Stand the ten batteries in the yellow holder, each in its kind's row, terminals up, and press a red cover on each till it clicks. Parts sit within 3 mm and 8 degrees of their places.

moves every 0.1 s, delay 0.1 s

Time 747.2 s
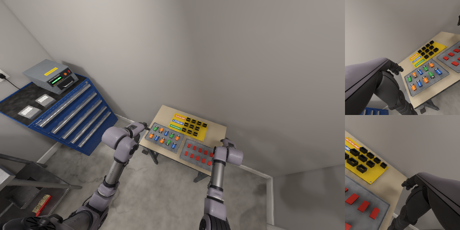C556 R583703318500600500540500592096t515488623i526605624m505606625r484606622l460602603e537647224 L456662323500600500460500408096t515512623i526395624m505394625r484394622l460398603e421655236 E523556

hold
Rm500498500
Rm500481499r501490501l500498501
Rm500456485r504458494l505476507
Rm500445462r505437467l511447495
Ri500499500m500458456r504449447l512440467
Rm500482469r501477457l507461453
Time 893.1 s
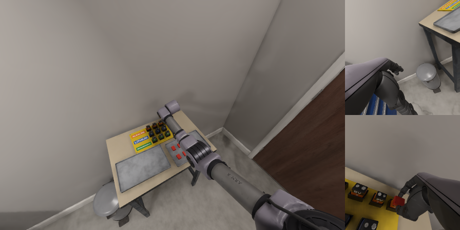C544 R489665411499600502473498596009t514530624i522564626m505545563r488543555l472540551e528618312 L401666230500600500566500425096t515512623i526395624m505394625r484394622l460398603e465658161 E459545

Rt500497500
Rm500500502r500499502l500499501
Rt500499500m500499506r500499505l500499504
R500497500t501499500r500498507l500499504
R500493500t501498501m500500506r500498507l500499505
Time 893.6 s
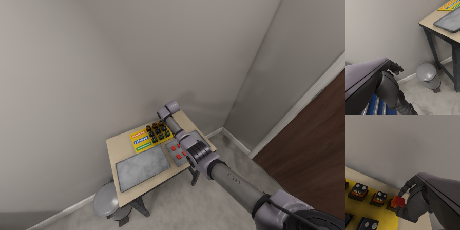C544 R489665411499600502473498596014t514527624i522567626m505544565r488542557l473539552e528618312 L401666230500600500566500425096t515512623i526395624m505394625r484394622l460398603e465658161 E459545

R501490500500499500500m500500506r500499505l500499504
R501491499501498500500r500500503l500499504
R502494497502498501500r500500502
R504498492502498501500m500500501
R506499489502498501500
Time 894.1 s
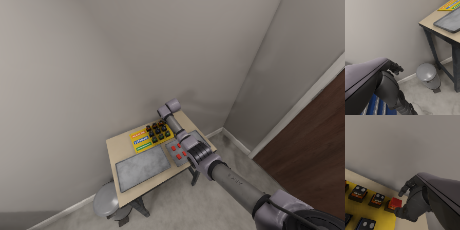C544 R490661410499600503471496596016t515525625i522568626m505544574r489540565l473538559e529621311 L401666230500600500566500425096t515512623i526395624m505394625r484394622l460398603e465658161 E459545

R506501488502498501500
R504504491
R502507495
R501510498
R501514497i500501500
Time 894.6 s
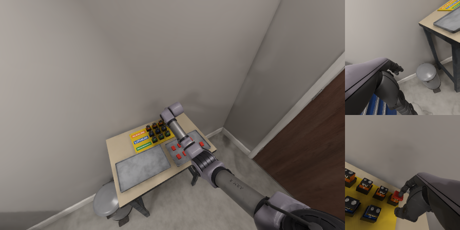C544 R492662405497600506469493595016t515524625i522567626m505544574r489540566l473538559e534629307 L401666230500600500566500425096t515512623i526395624m505394625r484394622l460398603e465658161 E459545

R503520494
R504528490i500504501
R505530489
R505530489i500505503
Ri500506503
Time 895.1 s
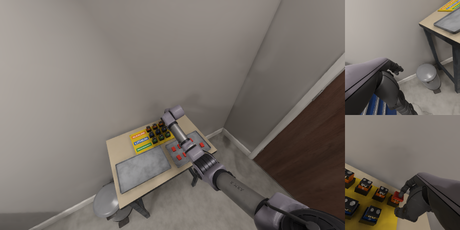C544 R492664406495599510469489594015t515524625i522565623m505544574r489540566l473538559e536632304 L401666230500600500566500425096t515512623i526395624m505394625r484394622l460398603e465659160 E459545

Ri501507504
Ri501508504
R504520491i501509504
R502505495i501510504
R503496498495498497500i501510503
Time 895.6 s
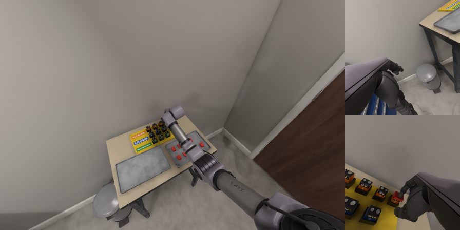C544 R492663405495599509469489594015t515524625i522566625m505544574r489540566l473538559e536632304 L401666230500600500566500425096t515512623i526395624m505394625r484394622l460398603e465658160 E459545

R505494498497495498500
R511493494499489498500
R519495486499483499500i500496499
R528500479499478499500i499494498
R535502475499475499500
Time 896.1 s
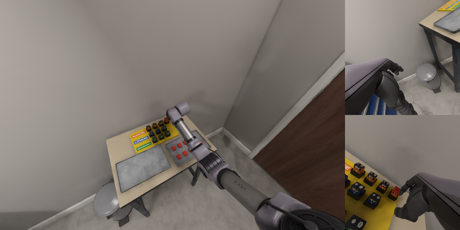C544 R498660401497600505450494587018t515525625i523572627m505544574r489540566l473538559e542633306 L401666230500600500566500425096t515512623i526395624m505394625r484394622l460398603e465658161 E459545

R538503472499474499500
R539503471499473499500i500499500
R539504471499474499500
R540505470498475499500
R539506471498476500500
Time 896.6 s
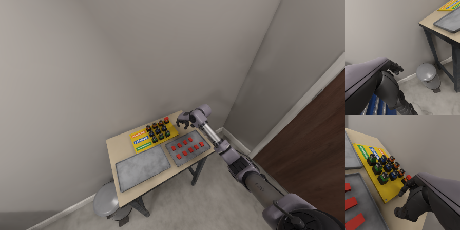C544 R521662384498600503413496550016t515525625i522568626m505544574r489540566l473538559e583634303 L401666230500600500566500425096t515512623i526395624m505394625r484394622l460398603e464658161 E459545

R539506471498475500500
R539506471499475499500
R539506471499474499500
R536507474498475500500
R531508477498476500500
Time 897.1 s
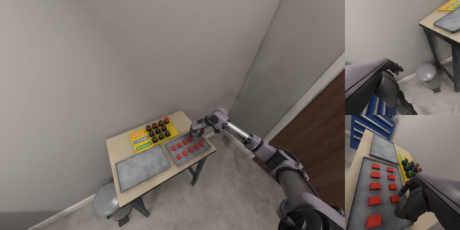C544 R540666369499600501400499509016t515525625i522568626m505544574r489540566l473538559e608619302 L401666230500600500566500425096t515512623i526395624m505394625r484394622l460398603e464658161 E459545

R523509483499480500500
R514509490499486500500
R508506495499492500500
R503503498
hold
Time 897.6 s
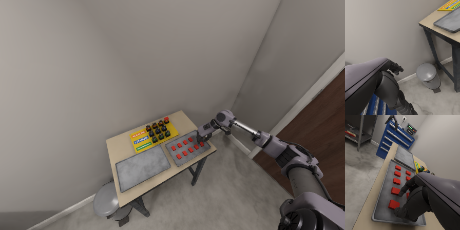C544 R549669363498600500402498481016t515525625i522568626m505544574r489540566l473538559e615611302 L401666230500600500566500425096t515512623i526395624m505394625r484394622l460398603e465658161 E459545

hold
hold
R499505501500500499500
R499510501500501498500
R499513500
R501513500
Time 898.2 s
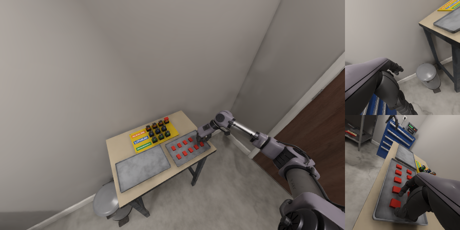C544 R549672363500600499402500482016t515525625i522568626m505544574r489540566l473538559e613614302 L401666230500600500566500425096t515512623i526395624m505394625r484394622l460398603e465658161 E459545

R501509500
R500505500t500503500i500497500
Rt500506500i499494500
Rt500506500i499494500
Rt500506500i499493500
